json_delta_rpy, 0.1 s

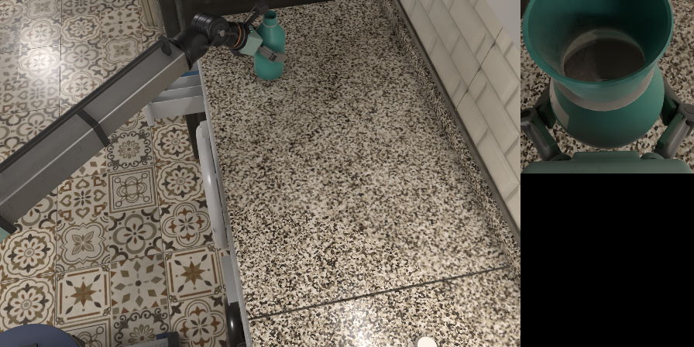R 958 607 979, 74 26 -62, 33 -94 0, 96. Base. Camera 736 -315 1902, 10 50 -86, 98 -20 0

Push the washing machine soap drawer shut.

{"arm": {"position": {"x": -14.7, "y": -3.1, "z": 0.1}}}
